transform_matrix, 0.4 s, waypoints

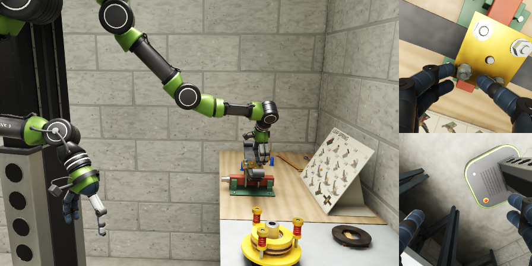R 194 -234 1017, -1 1 -100, -94 35 1, 103, tips 0 -61 145, 12 59 147, -12 59 147. L 603 483 992, 2 -3 -100, -46 89 -4, 26, tips 0 22 145, 12 -21 147, -12 -21 147. Base. Camera 648 -903 1435, -22 95 -23, 97 23 1
right matrix: -0.354 -0.935 -0.009 0.194 -0.935 0.354 0.005 -0.234 -0.002 0.010 -1.000 1.017; gripper: 0.103; thumb: 0.000 -0.061 0.145; index: 0.012 0.059 0.147; middle: -0.012 0.059 0.147
left matrix: -0.889 -0.457 0.020 0.603 -0.457 0.889 -0.030 0.483 -0.004 -0.036 -0.999 0.992; gripper: 0.026; thumb: 0.000 0.022 0.145; index: 0.012 -0.021 0.147; middle: -0.012 -0.021 0.147
base: 0.000 0.000 0.000

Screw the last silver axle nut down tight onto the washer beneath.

right matrix: -0.354 -0.935 -0.008 0.194 -0.935 0.354 0.014 -0.234 -0.010 0.013 -1.000 1.017; index: 0.012 0.059 0.146; middle: -0.012 0.059 0.146
left matrix: -0.889 -0.457 0.019 0.602 -0.458 0.889 -0.030 0.481 -0.003 -0.036 -0.999 0.992; index: 0.012 -0.020 0.147; middle: -0.012 -0.022 0.146
